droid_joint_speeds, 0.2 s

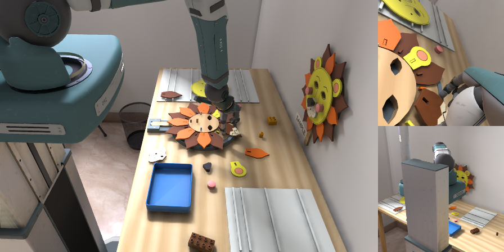R joints -45 81 88 -23 -8, 445 393 36, 3 -9 -100, 63 77 -5, 39, tips 15 11 124, 15 85 125, 6 44 75. Torso joints 850. Base. Camera 318 -428 695, -3 78 -62, 100 4 0

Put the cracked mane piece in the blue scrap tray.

[0.00, 0.00, -0.01, 0.02, 0.00, 0.67, 0.000, 0.014, 0.000, -0.002, -0.016, -0.001, 0.000, 0.000, 0.000, 0.000, 0.000, 0.000, 0.00]
